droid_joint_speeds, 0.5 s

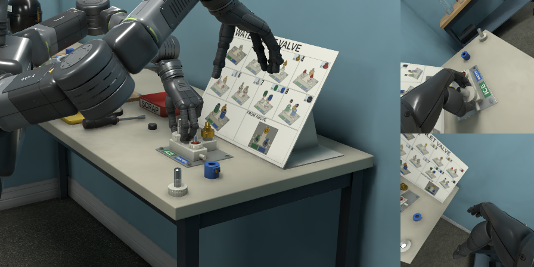R joints 125 48 -80 89 -86 84 -158, 541 -220 282, 0 0 -100, 92 38 0, 96, tips 15 -12 123, 21 106 124, 4 106 125, -13 107 122, -28 104 102. L joints 119 50 -113 114 103 -42 -6, 463 116 45, 0 0 -100, -44 90 0, 33, tips 15 -23 124, 24 -71 125, 6 -71 125, -10 -41 56, -21 -41 52. Torso joints 197. Camera 261 -1452 564, 15 94 -31, 99 -16 1

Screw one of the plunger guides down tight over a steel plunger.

[-0.01, 0.00, -0.01, 0.01, 0.00, -0.01, 0.00, 0.00, 0.000, 0.000, 0.000, 0.000, 0.000, 0.000, 0.000, 0.000, 0.000, 0.000, 0.000, 0.000, 0.000, 0.000, 0.000, -0.53, -0.38, 0.59, -0.82, 0.79, -1.17, -2.18, 0.81, 0.000, 0.000, 0.000, 0.000, 0.000, 0.000, 0.000, 0.000, 0.000, -0.002, -0.001, -0.001, -0.001, -0.003, -0.003, 0.004]
